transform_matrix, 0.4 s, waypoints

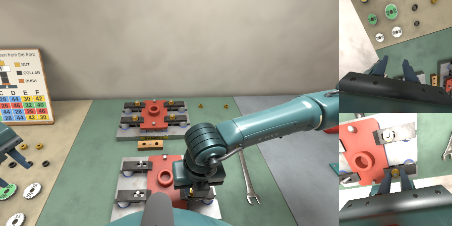R 287 -78 951, 0 0 -100, 4 -100 0, 25. L 319 355 1032, 0 0 -100, 86 -52 0, 41. Base. Camera 112 -4 1406, 72 -4 -69, -5 -100 0
right matrix: 0.999 0.043 0.005 0.287 0.043 -0.999 -0.002 -0.078 0.004 0.003 -1.000 0.951; gripper: 0.025
left matrix: 0.516 0.857 0.004 0.319 0.857 -0.516 -0.003 0.355 -0.001 0.005 -1.000 1.032; gripper: 0.041
base: 0.000 0.000 0.000

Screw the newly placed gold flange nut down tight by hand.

right matrix: 0.614 0.789 0.002 0.288 0.789 -0.614 0.000 -0.077 0.001 0.001 -1.000 0.951
left matrix: 0.515 0.857 0.004 0.319 0.857 -0.515 -0.003 0.356 -0.001 0.005 -1.000 1.032
